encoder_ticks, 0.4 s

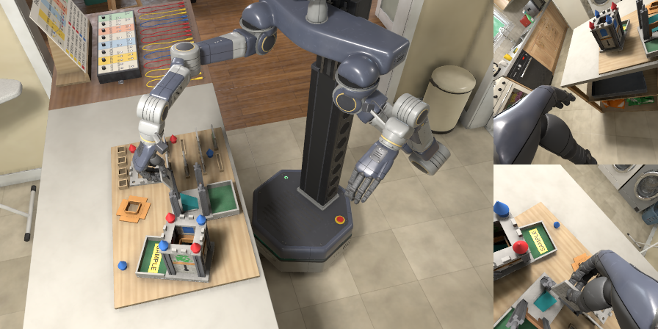R joints 0 99 -84 33 79 -89 53, 651 -36 235, -33 16 -93, 88 -30 -36, 1, tips 15 39 124, 21 56 125, 4 54 125, -12 51 121, -28 52 110. L joints -77 -66 147 121 90 -113 5, 275 411 279, 0 0 -100, -100 0 0, 96, tips 15 12 123, 21 -106 124, 4 -106 125, -13 -107 122, -28 -104 102. Torso joints 546. Base. Camera 970 745 1219, -41 -49 -77, -74 67 -3
2050,3177,1095,2428,2945,1031,2648,1,15,39,124,21,56,125,4,54,125,-12,51,121,-28,52,110,1169,1295,3716,3428,3073,764,2105,96,15,12,123,21,-106,124,4,-106,125,-13,-107,122,-28,-104,102,546,0,0,2048

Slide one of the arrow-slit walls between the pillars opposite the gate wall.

2042,3170,1093,2412,2939,1035,2657,0,16,52,120,20,48,123,4,52,124,-12,50,120,-27,52,110,1169,1295,3716,3428,3073,764,2104,96,15,12,123,21,-106,124,4,-106,125,-13,-107,122,-28,-104,102,546,0,0,2048
